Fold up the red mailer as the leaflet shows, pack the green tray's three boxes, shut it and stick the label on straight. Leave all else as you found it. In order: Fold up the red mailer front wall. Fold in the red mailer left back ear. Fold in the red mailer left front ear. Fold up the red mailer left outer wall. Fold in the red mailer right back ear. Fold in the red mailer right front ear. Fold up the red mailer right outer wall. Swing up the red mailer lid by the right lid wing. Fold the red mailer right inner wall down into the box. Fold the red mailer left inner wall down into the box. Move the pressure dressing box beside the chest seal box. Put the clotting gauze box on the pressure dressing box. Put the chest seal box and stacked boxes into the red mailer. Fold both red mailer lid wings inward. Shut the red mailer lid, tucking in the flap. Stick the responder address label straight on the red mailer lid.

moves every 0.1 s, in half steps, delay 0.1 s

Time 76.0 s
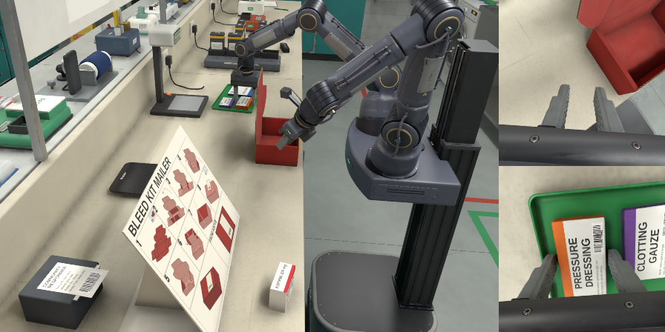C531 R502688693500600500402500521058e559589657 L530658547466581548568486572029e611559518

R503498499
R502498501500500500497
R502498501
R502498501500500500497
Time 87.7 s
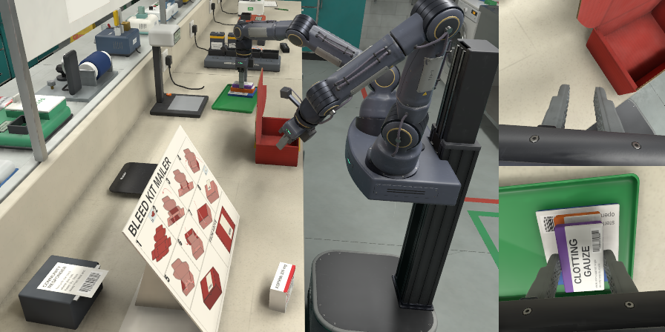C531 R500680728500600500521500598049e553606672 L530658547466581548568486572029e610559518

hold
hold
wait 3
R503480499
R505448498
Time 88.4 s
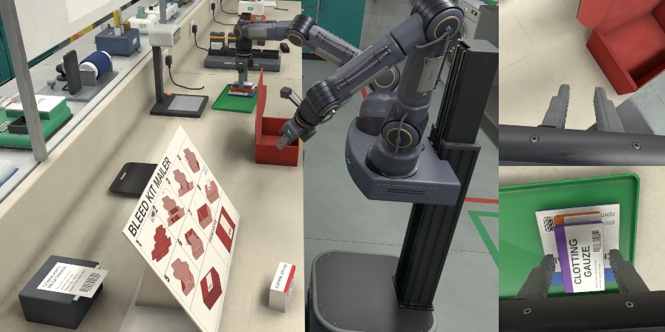C531 R500680728500600500521500598064e553606672 L530657547466581548568486572029e611559518

R515438496502500510540
R528464491505500524540
R538484489507500534540
R534494489507500527539
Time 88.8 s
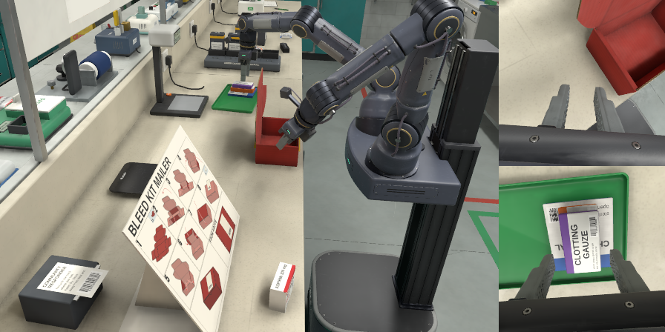C531 R503671727492600501521500598071e557595668 L530658547466581548568486572029e611559518

R518498495503500512500
hold
hold
R503500499
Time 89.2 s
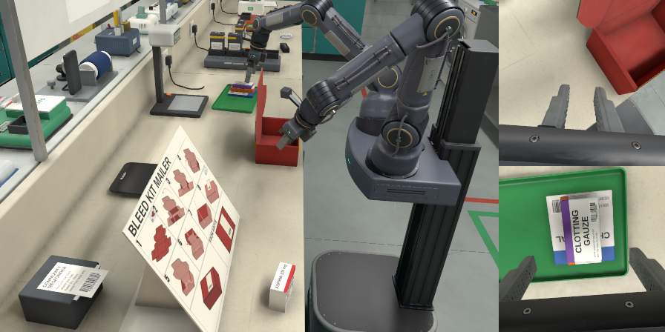C531 R507671726479598504521500598110e563585665 L530658547466581548568486572029e610559518

hold
hold
hold
R491518500
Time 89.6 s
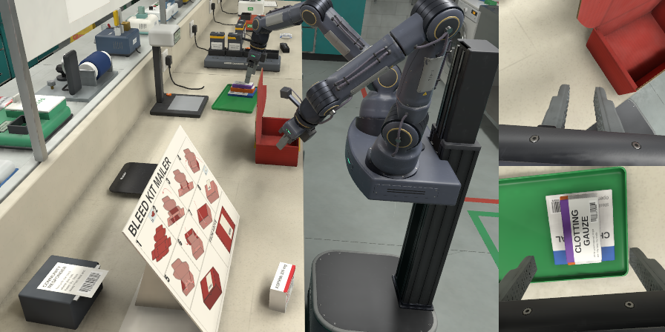C531 R507671726480598504521500598110e563585665 L530657547466581548568486572029e610559518

R479536502
R473546506e471542507
R475544506
R484538502
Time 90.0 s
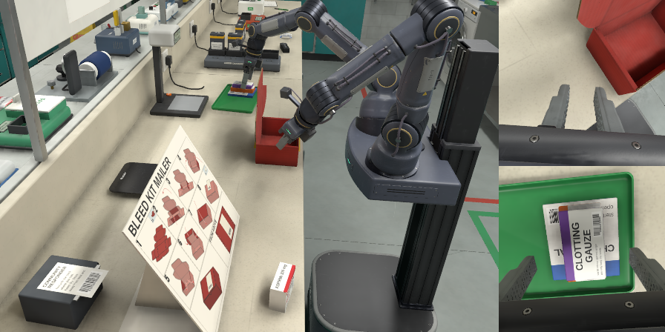C531 R502679726480598504521500598110e559591666 L530658547466581548568486572029e610559518

R493530501
R496526500
R497526503502500501497
R499516502
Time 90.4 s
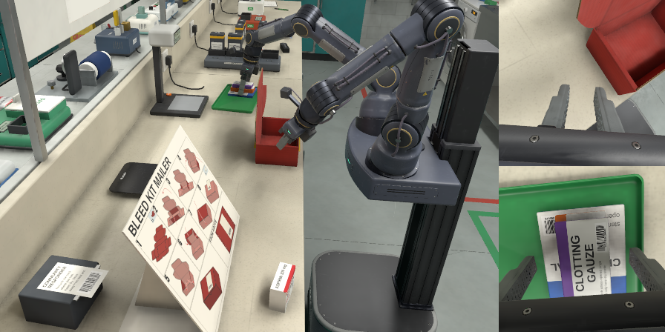C531 R500686727480598504521500598110e556596667 L530657547466581548568486572029e611559518

R501504503
hold
hold
R503498499500500500497
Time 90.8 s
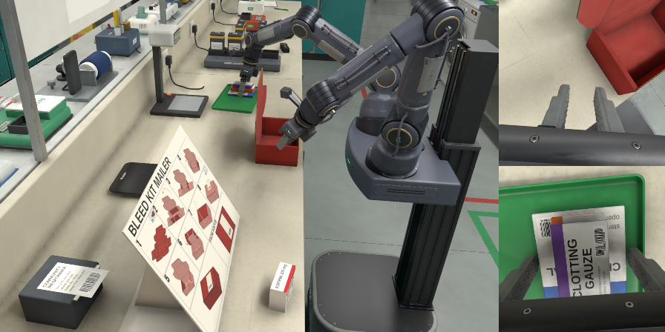C531 R500687727480598505521500598107e556597668 L530657547466581548568486572029e611559518

hold
R503498499500500500497
hold
R501498498500500500497
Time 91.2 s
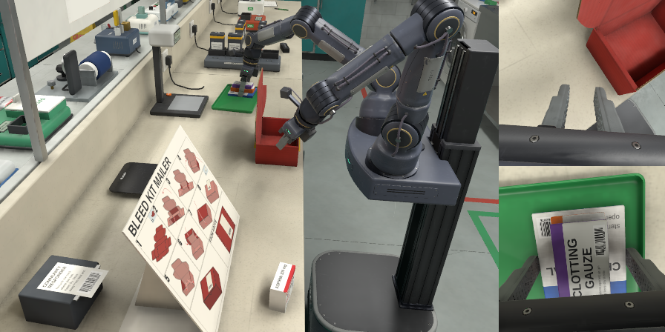C531 R500687727480598505521500598101e556597668 L530657547466581548568486572029e611559518

hold
hold
R502498501499500502497
R503476499
R503438497
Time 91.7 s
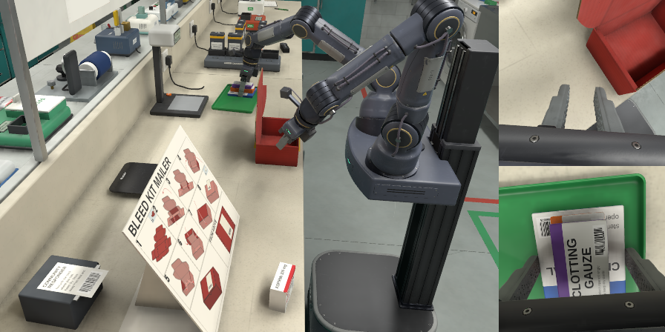C531 R500687727480598504521500598099e556597668 L530658547466581548568486572029e611559518

R513418482500498500500
R530426459500496500500e529444460
R543446438500496500500
R551464426500494500500
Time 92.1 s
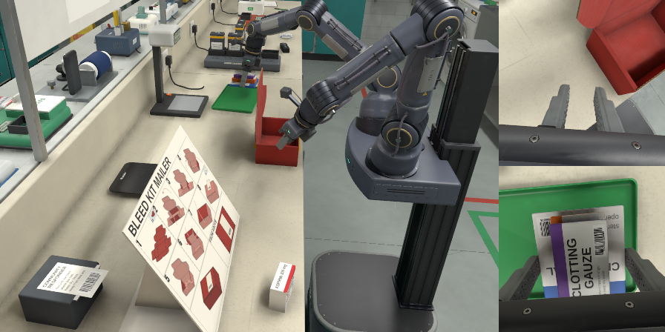C531 R503674723479598504520500598099e561588664 L530658547466581548568486572029e611559518

R555478422501494498500
R556482420500494500500
R554482419500494500500
R554482419498494499500e555456450
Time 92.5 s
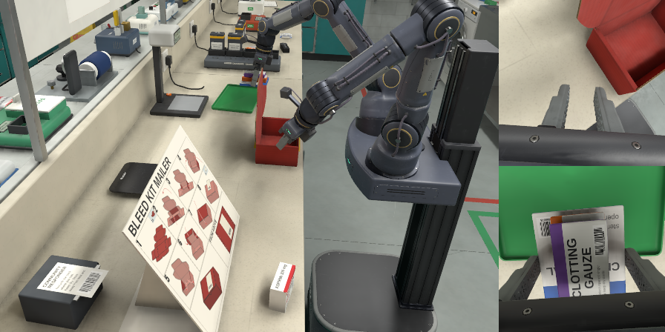C531 R514668707479598504516500599099e572574652 L530658547466581548568486572029e611559518

R554482419498494499500
R556482420501494498500
R543486438501494498500
R523492469
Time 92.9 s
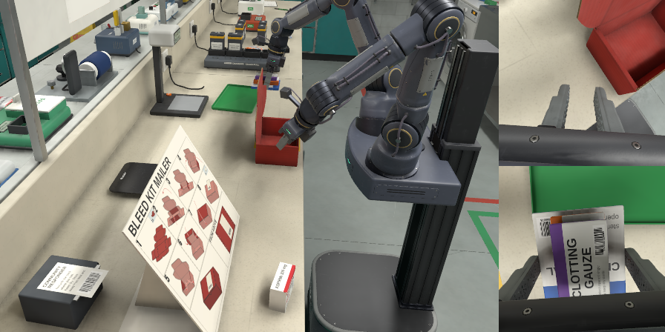C531 R525664690479598503511500599099e585565642 L530658547466581548568486572029e610559518

hold
hold
hold
hold
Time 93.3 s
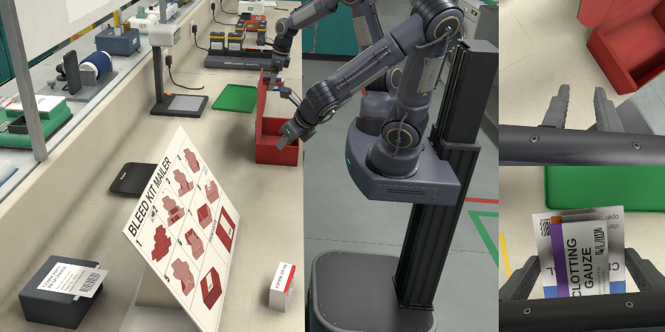C531 R528664686479598502510500600099e589563641 L530658547466581548568486572029e610559518

B499500500
B491503499
B477507498
B462512498
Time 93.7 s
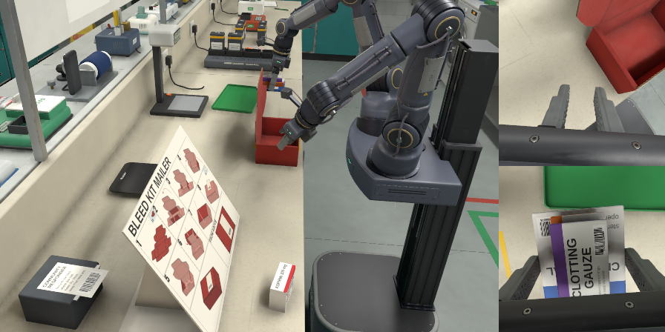C531 R529664685480598502510500600099e590563640 L532658546466581548568486572029e612559517

B453514498
B453515497
B459513497
B472509498
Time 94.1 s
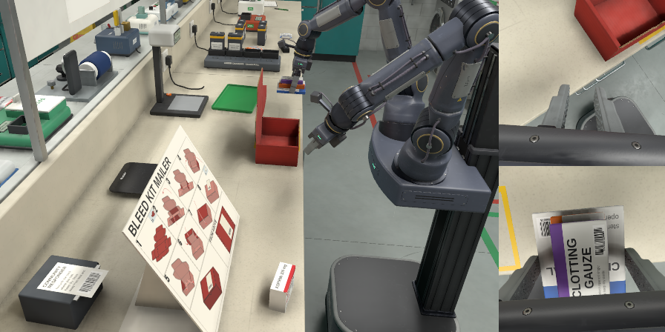C531 R550663678479598502511500599099e608563633 L552657539466580549569486571029e629559510

B488503499
hold
hold
hold
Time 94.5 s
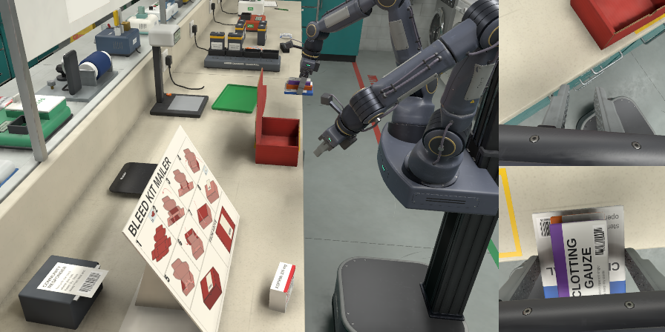C531 R554664676479598503511500599099e615563631 L556657537466581549569486571029e635559507

hold
hold
hold
hold
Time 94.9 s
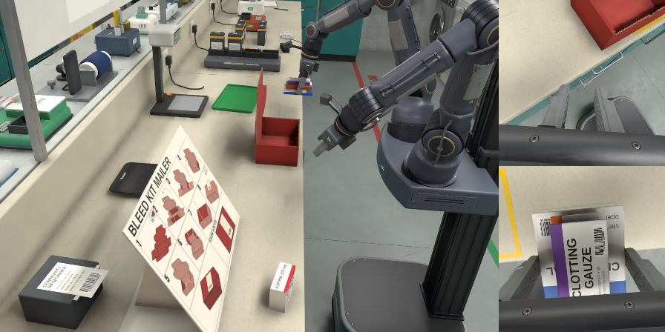C531 R555663676479598503511500599099e615563631 L556657537466581549569486571029e635559508

hold
R495500467
R489500431
R486500415
R485500416e509504445
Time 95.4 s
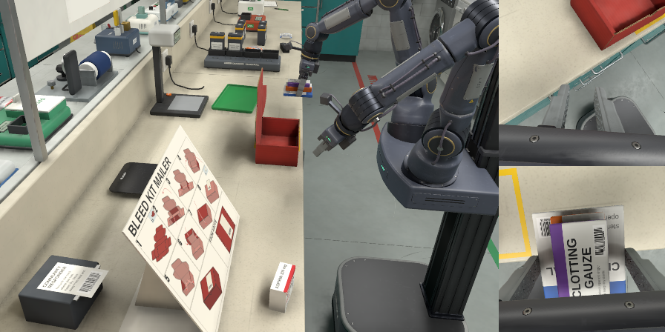C531 R554663669479598502511500599099e616563627 L556657537466581549569486571029e635559508

R487502417e509506445
R487500417e510508448
R487500417e512510448
R485500416e511512450
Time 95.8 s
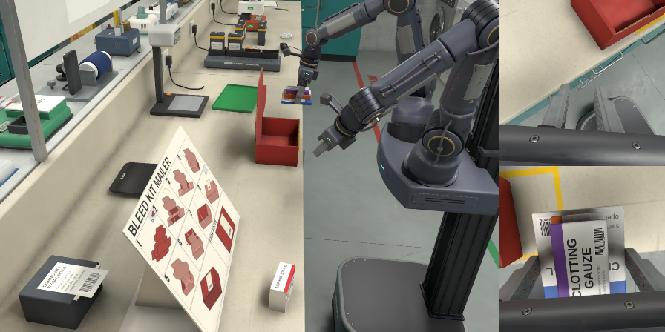C531 R551664651479598503511499599099e618564615 L556657537466581549569486571029e635559508

R486500419e511512452
R486500419e511514452
R486502419e510516454
R484502418e510518454
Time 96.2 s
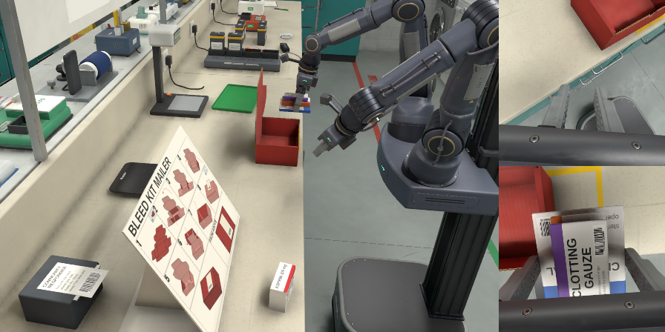C531 R548664633479598503511499599099e621567604 L556657537466581549569486571029e635559508

R479500420e505520456
R472502421e497524459
R464504429e486530463
R456506432e478534466
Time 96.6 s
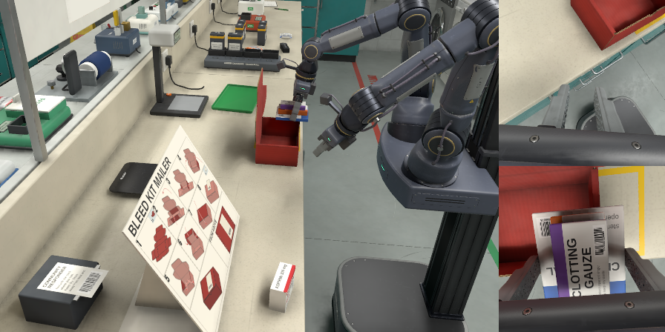C531 R543664615480598503511499599099e622572594 L556657537466581549569486571029e635559508

R450508436e470536469
R451514443e468538474
R464540462e467536481
R483568484e469534486
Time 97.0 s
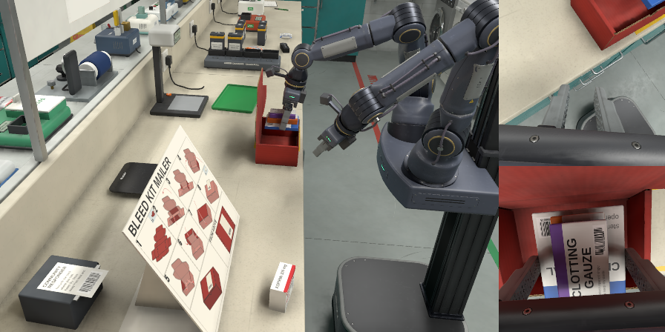C531 R533666601480598503511499599099e616579587 L556657537466581549569486571029e635559508

R496580498e470530489
R499578502e472530489
R501556503e479522493
R501530503e490510498
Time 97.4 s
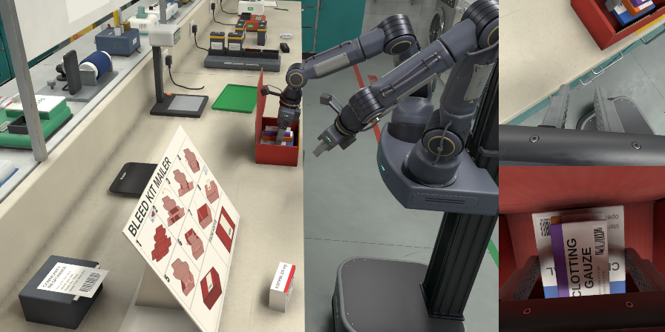C531 R531682598480598503511500599099e609587584 L556657537466581549569486571029e635559508

R502516501e494506499
R501514503e496506500
R501508503e498504499
Re498502499
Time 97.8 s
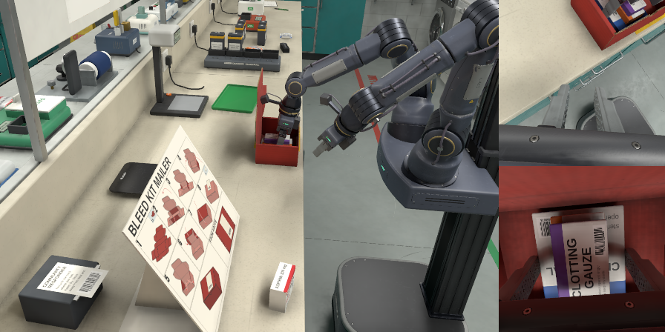C531 R531688598480598503511500599099e607589584 L556658537466581549569486571029e635559508

hold
hold
R501502503500500500511
hold
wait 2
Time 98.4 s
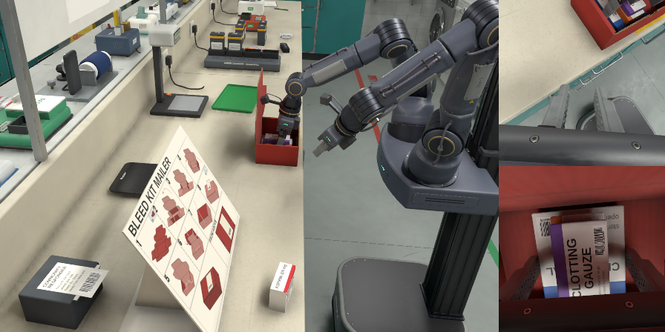C531 R531688598479598503511500599100e607589584 L556657537466581549569486571029e635559508

hold
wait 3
R502492501
R509458500
R517422501
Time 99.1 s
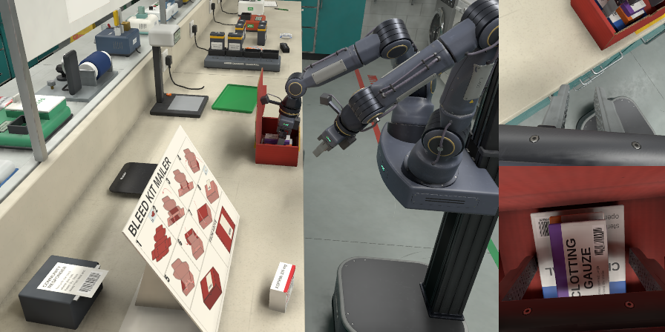C531 R531687598479598503511500599110e608588584 L556657537466581549569486571029e635559508

R522402505498498499500e550454511
R524406515498494499500e544456520 L498496505498502499500
R525412533495476496500e532444550 L475478522493510497500
R525422551493460492500e516440577 L453456540485518493500
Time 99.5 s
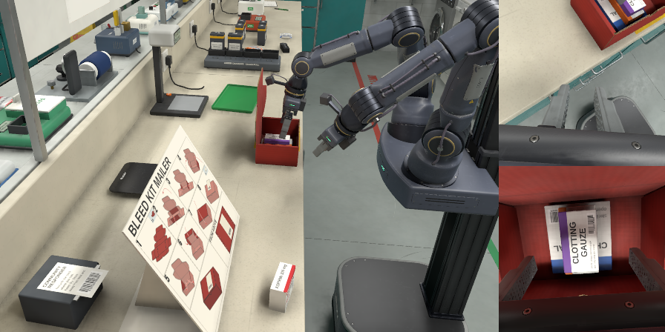C531 R535669599479598501509500600110e617579587 L556657537467581549570486571029e635559508

R524428564492452490500e509444587 L442448551479522493500
R523430565491450491460 L440446550479524493505
R509436568492446499460 L441446548482524492500
R494444567490442507460 L440446545482524492500
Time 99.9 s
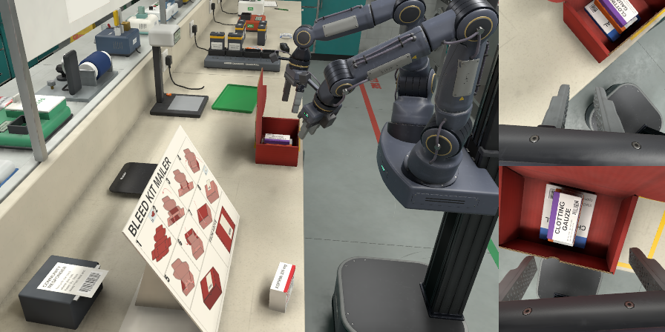C531 R540652611486599490476507597110e620567605 L544647546478588542579491560029e626558515

R480452568491438511500 L440450541485528495500
R473456569489438515460e480494579 L439456534489536500500
R470456567487436518460e475502574 L438466520497548503500
R470458567487434518467e470510572 L441474513506560505500
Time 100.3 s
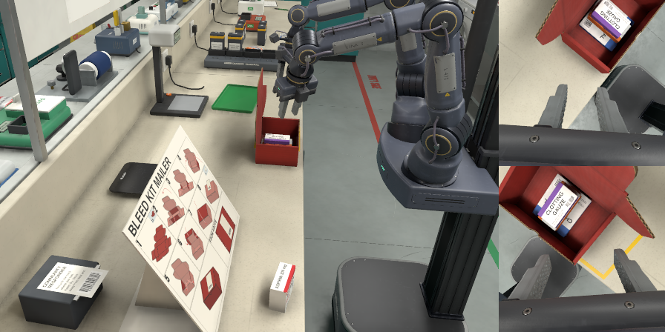C531 R537641625487596476435510576067e618563624 L531636554490593535590494543034e612560526

R469462565487436518500e461518566 L444482508510564507500
R466470557487440518500e453526556 L447490507510560507500
R451500535492458512500 L442514518506540505500
R442528511497478507500 L437534527
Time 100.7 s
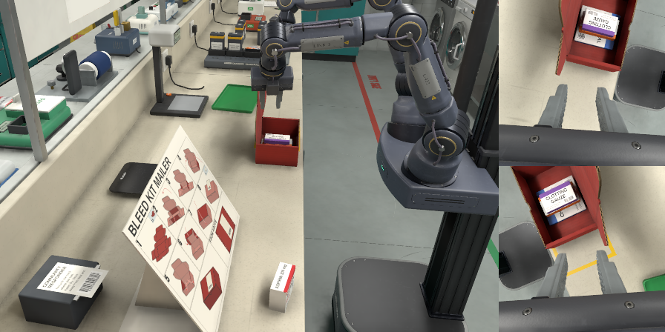C531 R529633639489592461407505537034e609566638 L519632556504591541600496499034e594569529

R461528500 L458528520502502501500
hold
R502498501 L504496502501500503500
hold
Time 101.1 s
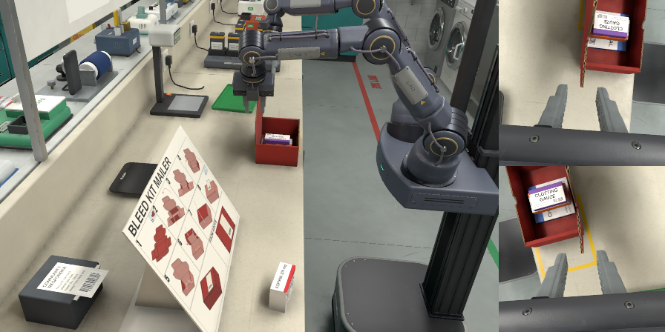C531 R521637640490591459404502528034e600572640 L509637559506591542600497492034e584577532

hold
L502500501
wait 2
R503500503
hold
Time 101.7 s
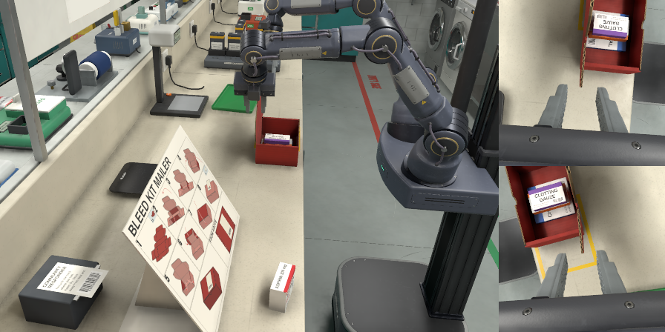C531 R521637640490591459404502528034e600572640 L510637559506590542600498491034e584577532

hold
hold
R501516494 L503514508
R499532487 L503530517500498500500
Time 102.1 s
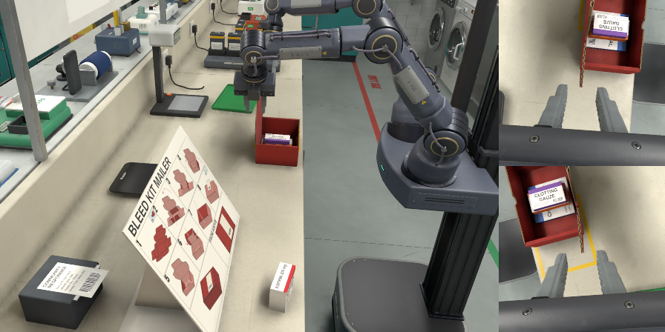C531 R521638640490591459404502528034e600572640 L510637559506591542600498491034e584577532

R498538484 L506538520
R498536484 L506536520
R497536483 L504538520
R498534484500500500466 L505534518500498500466
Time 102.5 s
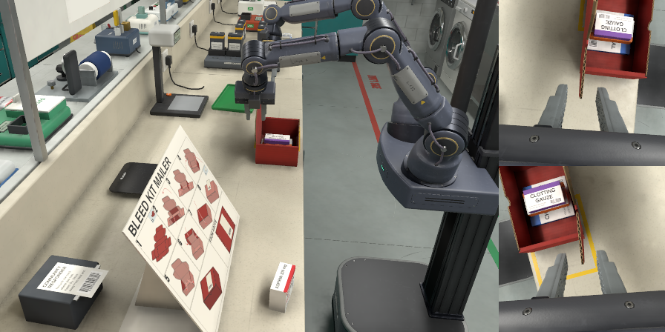C531 R520646636490591459404502528034e599573639 L510646563505590542600498492034e584577533

R500522491 L504520511
L505506504
hold
hold
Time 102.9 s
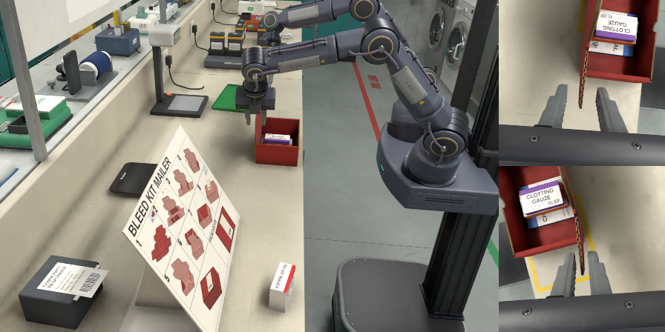C531 R520650634490591459404502528007e598574638 L511650565505590542600497493034e583577534

hold
hold
hold
hold
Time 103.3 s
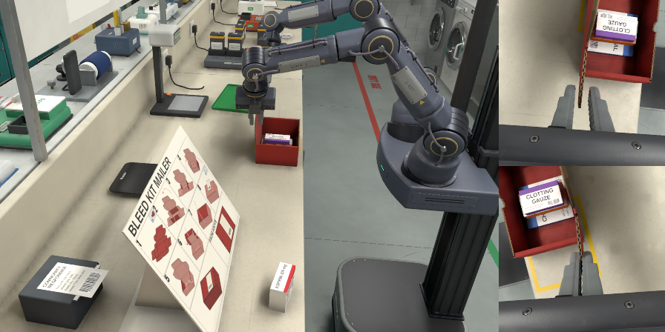C531 R520650635490591459404502528002e598574638 L511650565505590542600497493008e583577534

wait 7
L503498503
hold
hold
hold
Le499502482
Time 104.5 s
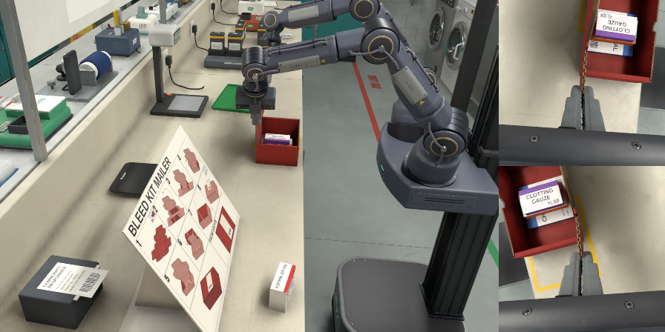C531 R520650635490591459404502528002e598574638 L511650565505590542600497493002e583577534

Le497506463
Le496508456
Le494510455
Le493512457
